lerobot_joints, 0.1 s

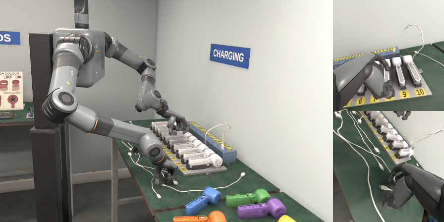R joints 1 59 -38 103 64 -34 -27, 450 -276 13, -1 -1 -100, 66 75 -1, 15, tips 17 25 108, 26 68 109, 6 43 75, -13 41 66. L joints 57 36 -95 108 10 -78 147, 516 -24 140, 22 -36 -91, -84 -55 1, 15, tips 17 -24 107, 26 -68 109, 6 -44 75, -13 -40 66. Torso joints 794. Base. Camera 439 -1430 627, 1 97 -25, 100 1 5
{"right_j1.pos": 1.0, "right_j2.pos": 58.7, "right_j3.pos": -37.6, "right_j4.pos": 103.0, "right_j5.pos": 64.5, "right_j6.pos": -33.5, "right_j7.pos": -26.7, "right_grip.pos": 15, "right_thumb_x.pos": 16.9, "right_thumb_y.pos": 24.7, "right_thumb_z.pos": 107.7, "right_index_x.pos": 25.9, "right_index_y.pos": 68.3, "right_index_z.pos": 109.3, "right_middle_x.pos": 5.6, "right_middle_y.pos": 43.4, "right_middle_z.pos": 74.9, "right_ring_x.pos": -13.1, "right_ring_y.pos": 40.6, "right_ring_z.pos": 66.3, "left_j1.pos": 56.6, "left_j2.pos": 35.9, "left_j3.pos": -95.2, "left_j4.pos": 107.9, "left_j5.pos": 10.5, "left_j6.pos": -78.2, "left_j7.pos": 147.2, "left_grip.pos": 16, "left_thumb_x.pos": 17.0, "left_thumb_y.pos": -24.2, "left_thumb_z.pos": 107.3, "left_index_x.pos": 25.9, "left_index_y.pos": -68.5, "left_index_z.pos": 108.9, "left_middle_x.pos": 5.6, "left_middle_y.pos": -43.8, "left_middle_z.pos": 74.8, "left_ring_x.pos": -13.1, "left_ring_y.pos": -40.2, "left_ring_z.pos": 66.4, "t1.pos": 794.1, "forward.pos": 0.0, "left.pos": 0.0, "turn_left.pos": 0.0}

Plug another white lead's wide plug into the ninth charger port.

{"right_j1.pos": 7.5, "right_j2.pos": 61.1, "right_j3.pos": -37.7, "right_j4.pos": 99.6, "right_j5.pos": 78.1, "right_j6.pos": -38.2, "right_j7.pos": -39.2, "right_grip.pos": 15, "right_thumb_x.pos": 17.0, "right_thumb_y.pos": 24.5, "right_thumb_z.pos": 107.7, "right_index_x.pos": 25.8, "right_index_y.pos": 68.4, "right_index_z.pos": 109.3, "right_middle_x.pos": 5.6, "right_middle_y.pos": 43.4, "right_middle_z.pos": 75.1, "right_ring_x.pos": -13.3, "right_ring_y.pos": 40.6, "right_ring_z.pos": 66.4, "left_j1.pos": 56.6, "left_j2.pos": 35.8, "left_j3.pos": -95.2, "left_j4.pos": 107.7, "left_j5.pos": 10.6, "left_j6.pos": -78.1, "left_j7.pos": 147.1, "left_grip.pos": 16, "left_thumb_x.pos": 16.9, "left_thumb_y.pos": -24.0, "left_thumb_z.pos": 107.3, "left_index_x.pos": 25.5, "left_index_y.pos": -68.4, "left_index_z.pos": 108.9, "left_middle_x.pos": 5.6, "left_middle_y.pos": -43.8, "left_middle_z.pos": 74.9, "left_ring_x.pos": -13.3, "left_ring_y.pos": -39.8, "left_ring_z.pos": 65.8, "t1.pos": 794.1, "forward.pos": -0.1, "left.pos": 0.0, "turn_left.pos": 0.0}
